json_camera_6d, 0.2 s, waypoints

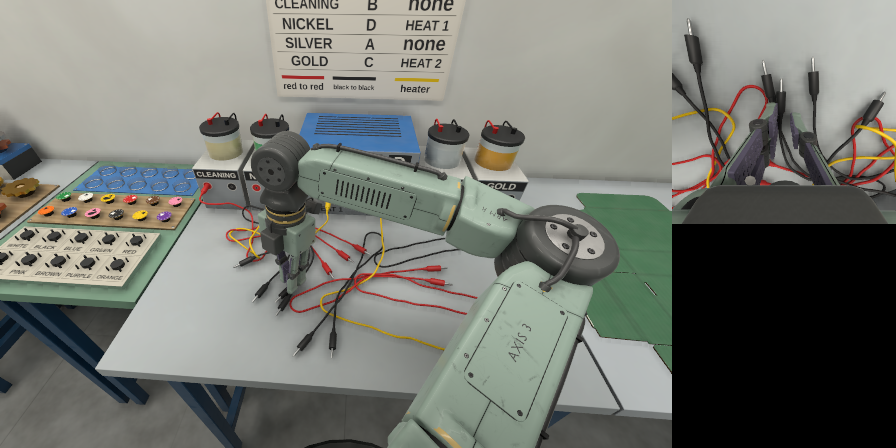R -87 102 599, -4 78 62, -82 -38 42, 16. Base. Camera 1300, 0 -75 -66
{"arm": {"position": [-0.087, 0.102, 0.599], "rotation": [-0.568, 0.491, -0.661, -0.822, -0.379, 0.425], "gripper": 0.016}, "base": [0.000, 0.000, 0.000]}

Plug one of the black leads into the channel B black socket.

{"arm": {"position": [-0.095, 0.098, 0.603], "rotation": [-0.517, 0.513, -0.685, -0.855, -0.345, 0.386], "gripper": 0.016}, "base": [0.000, 0.000, 0.000]}
